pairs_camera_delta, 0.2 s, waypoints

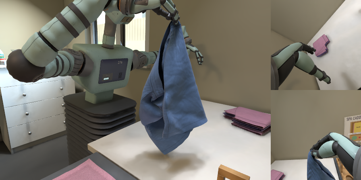R 106 -193 471, 78 42 46, 50 3 -87, 0, tips 14 34 105, 18 42 105, 3 40 107. L 336 -163 1040, -1 97 23, -71 -17 68, 81, tips 13 10 103, 18 -89 104, 3 -90 105. Base. Camera 366, 1 -97 -23

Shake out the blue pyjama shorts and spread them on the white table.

R: position x=+0 y=+24 z=-15 rotation rx=+1.8 ry=+0.6 rz=-1.9 thumb thumb_x=+3 thumb_y=+30 thumb_z=-16 index index_x=-2 index_y=-20 index_z=-11 middle middle_x=+1 middle_y=-12 middle_z=-8 | L: position x=-4 y=+1 z=-4 rotation rx=-0.2 ry=-0.4 rz=+0.0 | base forward=+0 left=+0 turn_left=+0.0
